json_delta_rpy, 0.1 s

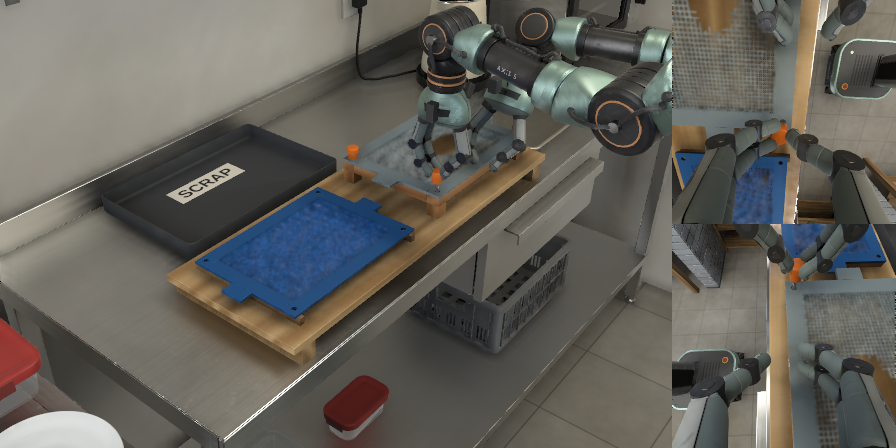R 596 19 1012, 2 58 -81, 100 0 3, 28, tips 0 -23 145, 12 22 147, -12 21 146. L 614 132 1034, 0 0 -100, -100 0 0, 6, tips 0 10 143, 12 -12 145, -12 -15 146. Base. Camera -27 1151 1715, 54 -63 -55, -76 -64 -1

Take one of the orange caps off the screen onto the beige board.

{"right": {"grip": 0.32, "middle": {"middle_x": 0.0, "middle_y": 1.4, "middle_z": 0.0}}, "left": {"position": {"x": -0.4, "y": -0.1, "z": -4.7}, "grip": 0.00, "thumb": {"thumb_x": 0.0, "thumb_y": 5.0, "thumb_z": 4.0}, "index": {"index_x": 0.0, "index_y": -4.0, "index_z": 3.0}, "middle": {"middle_x": 0.0, "middle_y": -4.0, "middle_z": 3.0}}}
